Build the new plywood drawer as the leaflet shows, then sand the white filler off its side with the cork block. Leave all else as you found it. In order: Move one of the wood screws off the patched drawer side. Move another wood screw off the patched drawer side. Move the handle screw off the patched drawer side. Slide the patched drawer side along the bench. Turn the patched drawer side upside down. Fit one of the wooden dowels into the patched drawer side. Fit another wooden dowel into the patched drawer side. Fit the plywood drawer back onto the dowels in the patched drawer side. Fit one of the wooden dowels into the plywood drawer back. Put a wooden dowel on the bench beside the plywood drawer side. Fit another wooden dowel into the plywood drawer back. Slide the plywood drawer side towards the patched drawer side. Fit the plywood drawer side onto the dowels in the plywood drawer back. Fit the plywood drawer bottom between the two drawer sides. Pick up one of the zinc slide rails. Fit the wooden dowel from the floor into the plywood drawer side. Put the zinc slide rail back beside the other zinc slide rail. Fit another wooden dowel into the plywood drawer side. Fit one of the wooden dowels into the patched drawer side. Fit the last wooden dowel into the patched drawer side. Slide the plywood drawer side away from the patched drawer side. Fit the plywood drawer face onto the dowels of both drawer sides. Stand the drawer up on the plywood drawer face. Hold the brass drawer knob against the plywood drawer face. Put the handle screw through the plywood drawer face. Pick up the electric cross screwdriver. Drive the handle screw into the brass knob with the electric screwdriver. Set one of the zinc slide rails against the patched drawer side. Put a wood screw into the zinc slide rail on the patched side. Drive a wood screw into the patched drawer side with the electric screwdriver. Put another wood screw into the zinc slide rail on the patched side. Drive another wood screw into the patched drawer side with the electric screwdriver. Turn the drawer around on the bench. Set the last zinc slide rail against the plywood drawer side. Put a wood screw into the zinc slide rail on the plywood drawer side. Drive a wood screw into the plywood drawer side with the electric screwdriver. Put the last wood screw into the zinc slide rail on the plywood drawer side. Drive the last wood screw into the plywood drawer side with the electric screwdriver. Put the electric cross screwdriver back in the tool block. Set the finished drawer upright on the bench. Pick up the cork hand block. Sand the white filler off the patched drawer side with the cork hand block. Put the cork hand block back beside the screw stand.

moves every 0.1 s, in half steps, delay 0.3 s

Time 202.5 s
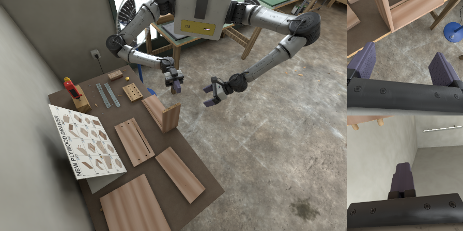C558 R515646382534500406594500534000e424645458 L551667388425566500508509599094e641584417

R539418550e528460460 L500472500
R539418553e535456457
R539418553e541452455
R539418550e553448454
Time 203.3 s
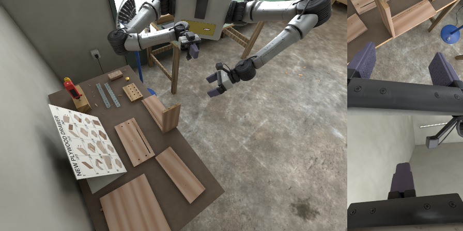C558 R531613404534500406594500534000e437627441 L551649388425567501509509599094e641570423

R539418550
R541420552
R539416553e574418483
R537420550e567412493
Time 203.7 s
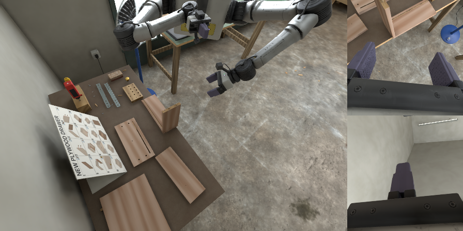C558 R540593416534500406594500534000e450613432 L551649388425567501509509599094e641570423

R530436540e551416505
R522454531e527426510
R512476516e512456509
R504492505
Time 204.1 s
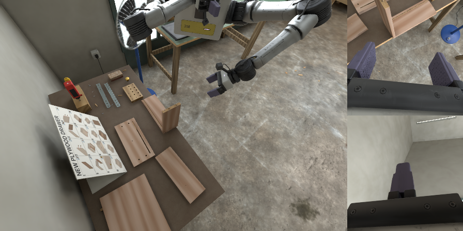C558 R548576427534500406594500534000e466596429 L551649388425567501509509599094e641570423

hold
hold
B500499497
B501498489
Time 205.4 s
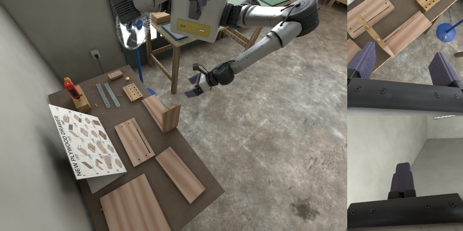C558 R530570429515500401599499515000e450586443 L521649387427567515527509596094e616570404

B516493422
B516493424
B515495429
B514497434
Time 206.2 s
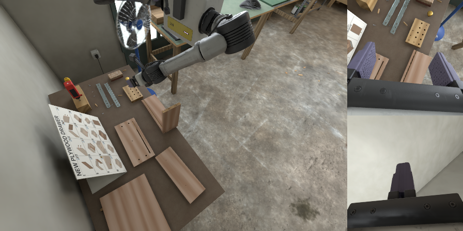C558 R482570434471500404596500471000e415586481 L456649399440567545566509575094e549570374

B503500484
hold
hold
hold
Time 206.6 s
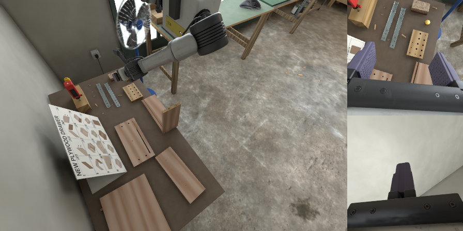C558 R470569438460500408592500460000e410586493 L440649407446567552574509566094e530570370

hold
hold
L500500500
hold
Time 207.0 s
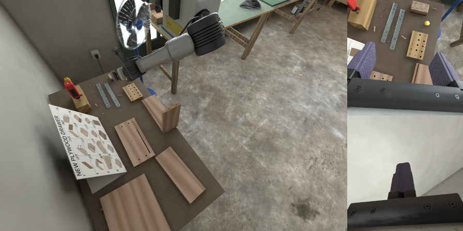C558 R470570438459500409591499459000e410586494 L439649408447567552575509566094e528570370

hold
R500502500 L500502500
R500512500e500512500 L500512500e500512500
R500526500e500528500 L500526500e500526500
R500542500e500540500 L500542500e500540500
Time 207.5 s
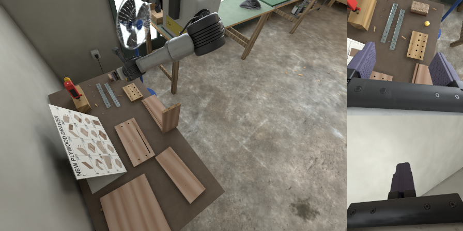C558 R470570438459500409591500459000e410586494 L439649408447566552575509566094e528570370

R500550500e499548498 L500550500e499548498
R500554500e499550498 L500554500e498552497
R500546500e500544500 L500546500e500546497
R500540500e500540500 L500540500e502540499
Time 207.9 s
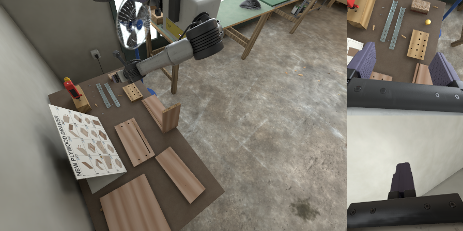C558 R470575438459500409591499459000e410591494 L439655408447567552575509566094e528575370

R500536500e500538500 L500536500e501538502
R500542500e500542500 L500542500e500540500
R500540500e500540500 L500542500e500540500
R500540500e500540500 L500538500e500538500
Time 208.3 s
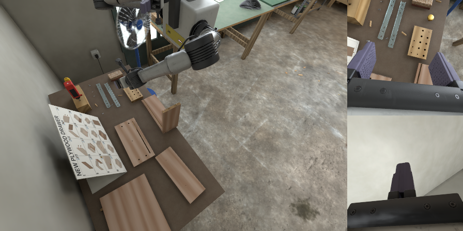C558 R470585438459500409591500459000e409601494 L439665408447566552575509566094e528585370

R500534500e501536502 L500532500e501534502
R500524500e501530502 L500524500e504526505
hold
hold
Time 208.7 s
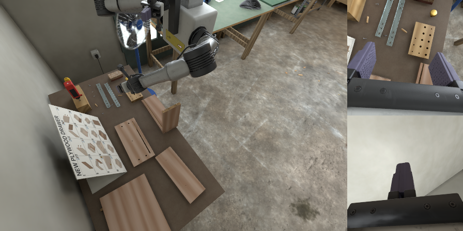C558 R470594438459500409591500459000e409610494 L439674408447567552575509566094e528594370

hold
hold
hold
L510500480498508504496
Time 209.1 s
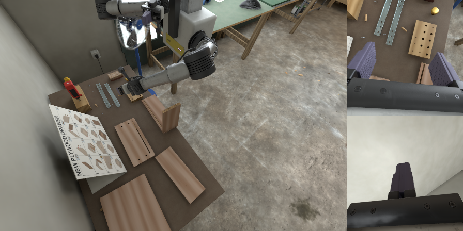C558 R470597438459500409591500459000e410613494 L439676408447566552575509566094e528597370

L520500456494516509500e541532475
L531500430491524514500e566554461
L539500414486530518500e576570459
L542500405483530517500e577576463
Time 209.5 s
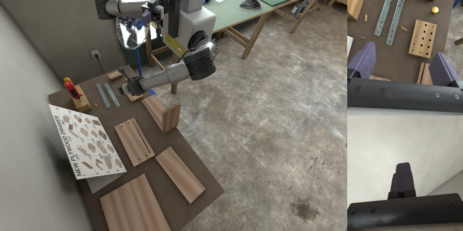C558 R469597438459500409591500459000e410613494 L440676407447566553576510564094e529598369

L541502403482530516500e569574472
L542502402479528515500e559572479
L542502402478526514500e549562486
L542502402478524511500e532536494
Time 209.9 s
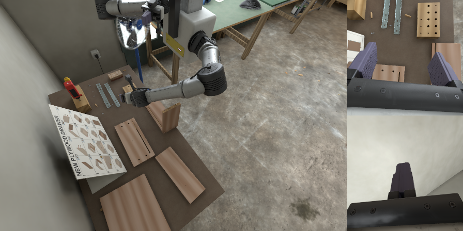C558 R470597438459500409591500459000e410613494 L447676389450565557585525546090e544611362

L542502402477524509500
L541502403475522506500
L541504403474520505500
L541502400474518502500e501494502
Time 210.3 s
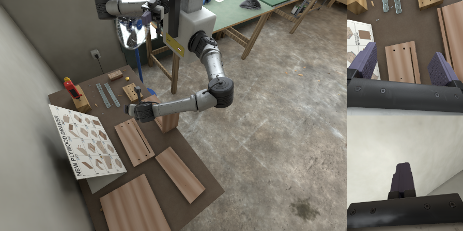C558 R470597438459500409591499459000e410613494 L457677368455570556589539523090e555624358

L545502405474516499500
L562500425473514497500
L582502450474512495500
L598504465475510489500e573510508
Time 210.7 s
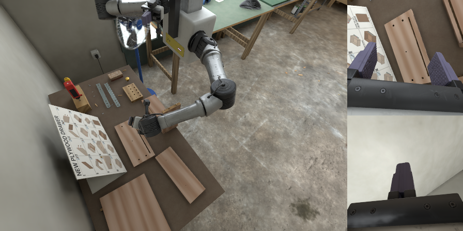C558 R470597438459500409591500459000e410613494 L466677347460578548589545501090e557625358

L603502471476508488500
L603502471477506485500
L603500471478504484500
L605502470481502481500
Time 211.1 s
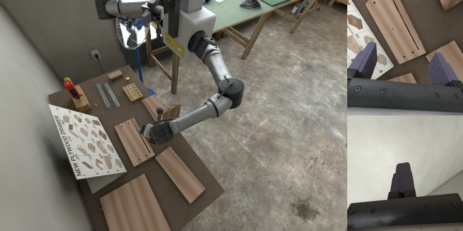C558 R470597438459500409591499459000e410613494 L483678334468588536591540484090e567625359

L601502473485500479500
L583500478486500481500
L558500485489500485500
L528500491
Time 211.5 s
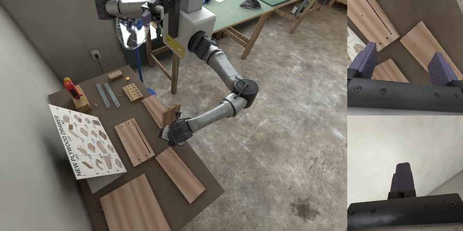C558 R470597438459500409591500459000e410613494 L505678328479595522594526476090e583629363

L509500498
L500500500
hold
L499502498500498500500
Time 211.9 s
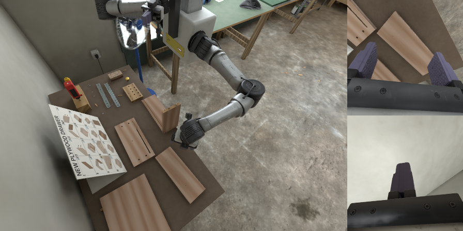C558 R470597438459500409591499459000e410613494 L519678324489598515596514475090e590632365

L497508492502484499500
L492518486504468499500
L487528475506450501500
L485536466507434502500
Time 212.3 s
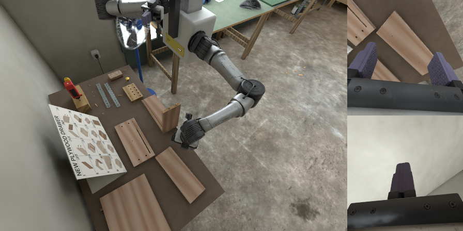C558 R470597438459500409591500459000e410613494 L519678324489598515596514477090e590632365

L486540463507426502500
L486542463507426502500
L484540465507426502500
L483540463507426502500
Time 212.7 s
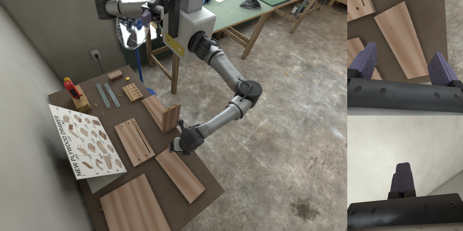C558 R469597438459500409591500459000e410613494 L516685318483598514597515518090e587632364

L484540462507426502500
L486542463507426502500
L486542463507426502500
L486540463507426502500
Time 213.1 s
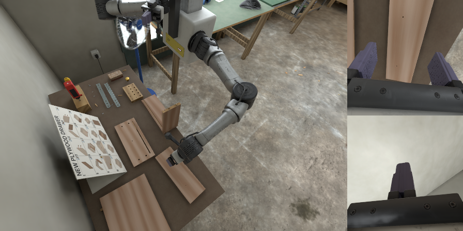C558 R470597438459500409591500459000e410613494 L513694310475597507573513567090e583633362

L486540461507426502500
L486540461508426501500
L487542462507426500500
L487542462506426501500
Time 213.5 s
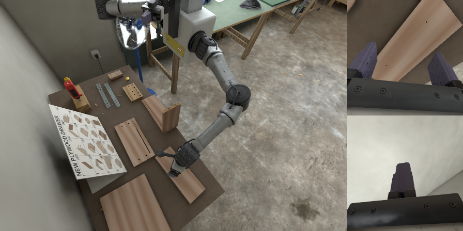C558 R470597438459500409591500459000e410613494 L510703302472596498527509596090e577635361

L488540464507426502500
L488538464507428502500
L490532470506440501500
L492524479503458500500
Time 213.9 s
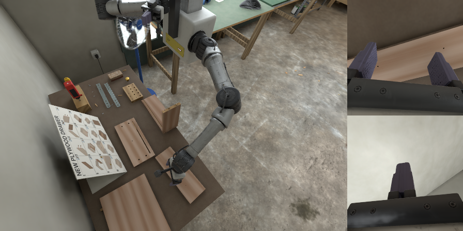C558 R470597438459500409591500459000e410613494 L507712294475596489472504596090e568637358

L497512490500478500500
L500504497500492500500
hold
hold
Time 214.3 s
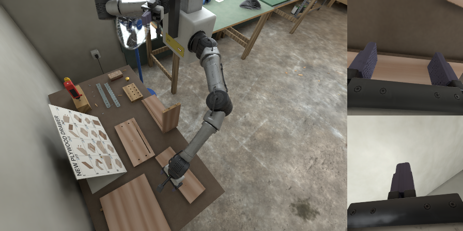C558 R469597438459500409591500459000e410613494 L505718288479597484437500578090e558641357

hold
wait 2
L503498500
hold
hold
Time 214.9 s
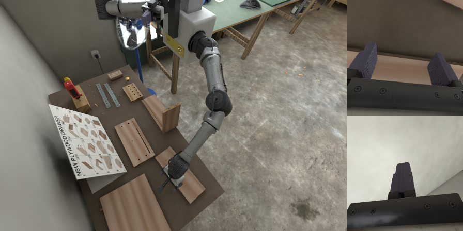C558 R470597438459500409591500459000e410613494 L505718288480597483436500577090e558641357

hold
L503520500
L504538502
L501542502
L498534501
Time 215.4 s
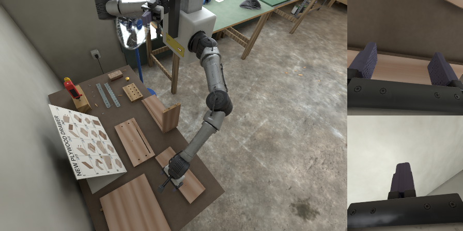C558 R470597438459500409591500459000e410613494 L505718288480597483436500577090e558641357

L507522510500502500500
L521524522500504500500
L538524539502504499500
L556524556503506498500e577498510
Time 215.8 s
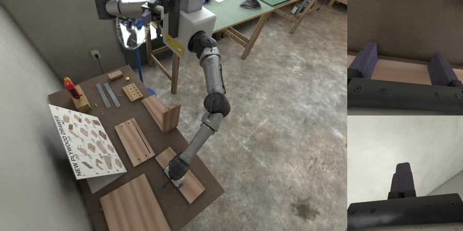C558 R470597438459500409591499459000e410613494 L506724288480597484436500577090e556644357

L562524561502506499500
L561524559502506499500
L558524559503506498500
L557524560503506498500
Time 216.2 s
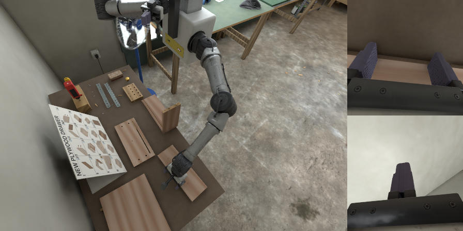C558 R469597437459500409591500459000e409614494 L510723293479596483438500579090e566643358

L555524559503506498500
L553524555503506498500
L547524547
L537524537
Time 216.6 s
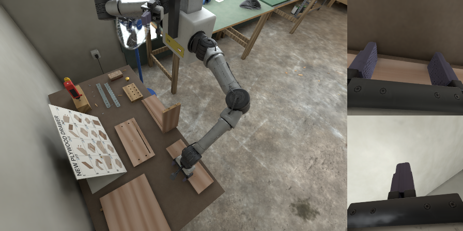C558 R469597438459500409591499459000e410614494 L520723303478596484441500581090e582641362

L525524527503502498500
hold
hold
L507514510
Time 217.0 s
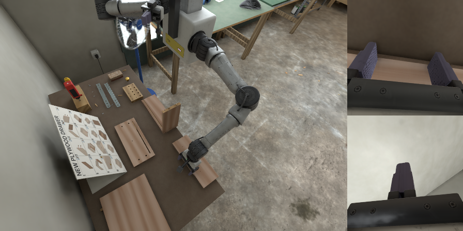C558 R469597438459500409591499459000e410614494 L528723310478596484443500582090e592642366

L504502505
L495496496
L485494486500502500500
L481500481
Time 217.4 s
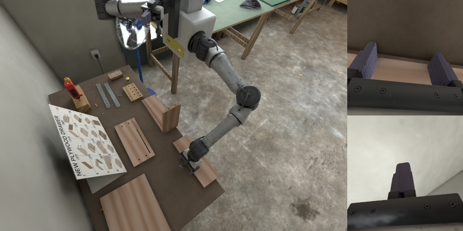C558 R469597438459500409591499459000e410614494 L528723310478596485443500582090e593642366

L485512486500502500500
L496520498
L505518506
L514510509
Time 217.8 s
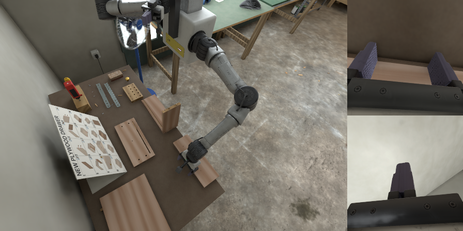C558 R470597438459500409591500459000e410613494 L526723308478597485444500583090e589642365

L518504511500498500500
L519500513
L521502515
L514502509
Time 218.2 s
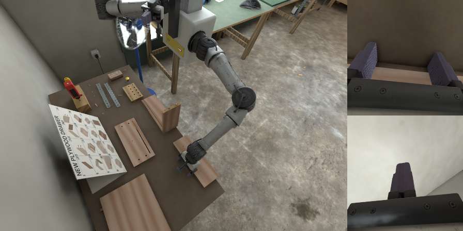C558 R470597438459500409591500459000e410613494 L527726309478597486445500583090e589642365

hold
hold
hold
hold
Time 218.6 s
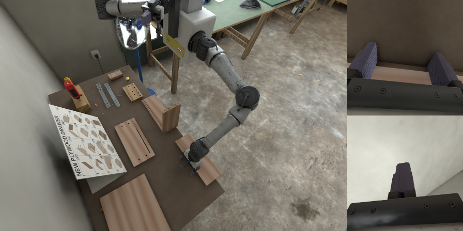C558 R470597438459500409591499459000e410613494 L530726311479597486444500583090e593642366

L503484500
L504468502
L504460502
L502464503
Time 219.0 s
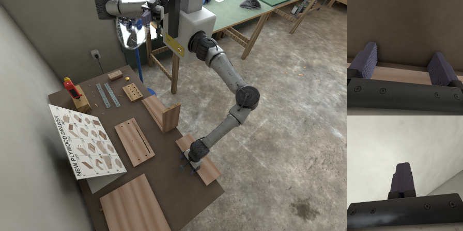C558 R469597438459500409591500459000e410613494 L530726311479597486444500583090e593642366

L501476502
hold
hold
hold
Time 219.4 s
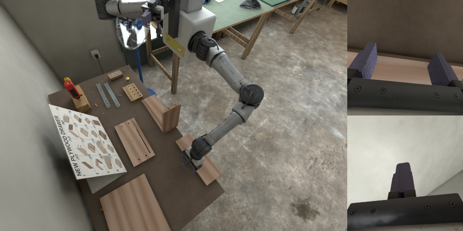C558 R470597438459500409591500459000e410613494 L531718312479597486444500583090e597641368

B496500505
B486500519
B473501537
B462502551
B456503558
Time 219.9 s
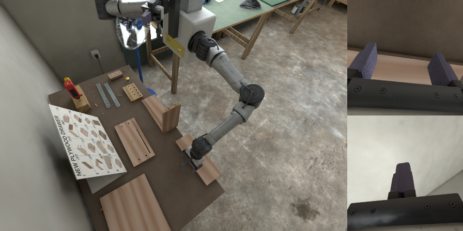C558 R470597438459500409591500459000e410613494 L532718312479597486444500583090e598641369

B457505556
B466506546
B479505530
hold
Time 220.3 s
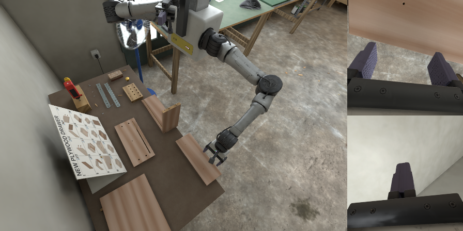C558 R492597439472500404596499472000e425614486 L571718323481597483433500574090e628641388

hold
L489500495
hold
hold
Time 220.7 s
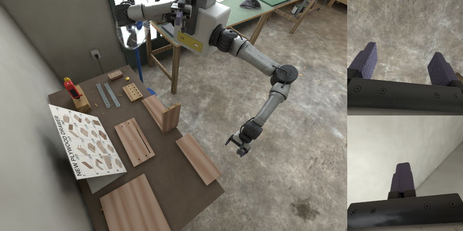C558 R509597441482500402598499482000e437613481 L599718333483597481426500567090e648641404

hold
hold
hold
hold
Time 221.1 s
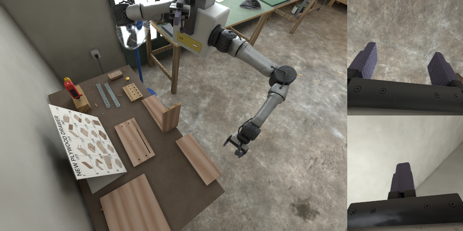C558 R507597441481500402598499481000e436613481 L597718332483597481426500568090e647641403

hold
L493504498502494513460
L484508492506486528500
L478512487509478543500
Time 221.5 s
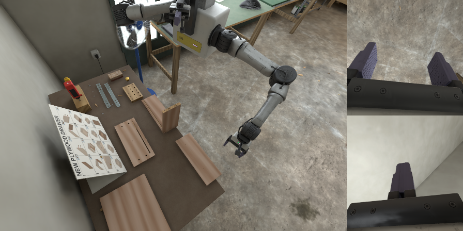C558 R507597441481500402598500481000e436613481 L596718332483597481426500568090e647641403

L471512484512472553500
L469512481511468559500
L470512480511468559500
Re500500500 L472512479511470559500e487528492
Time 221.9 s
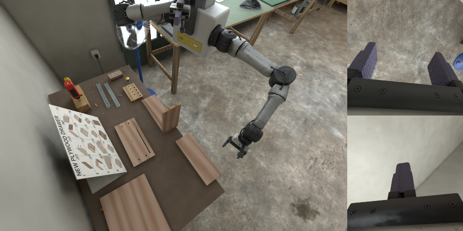C558 R507597441481500402598500481000e436613481 L594720331467593483422483560090e647642402

L472510479511470559500e486540491
L473512477513466562500e484546492
L475510479512468561500
L475508479512468561500
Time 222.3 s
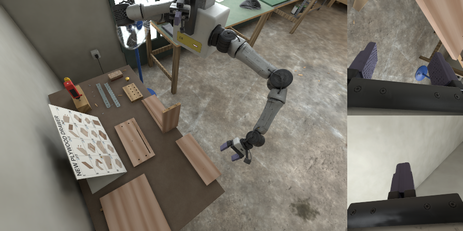C558 R507597441481500402598499481000e436613481 L587722327435573479426446540085e644645400

L474508475512468561500
L475508473512466561500
L477508475512466561500
L483508480510472555500
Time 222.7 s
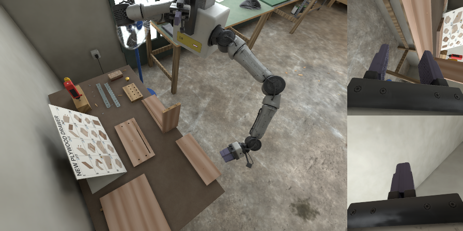C558 R507597441481500402598500481000e436614481 L581724322415542467451415518050e640655399

L488506484508478541500
L493502490505486524500
R502500499
hold
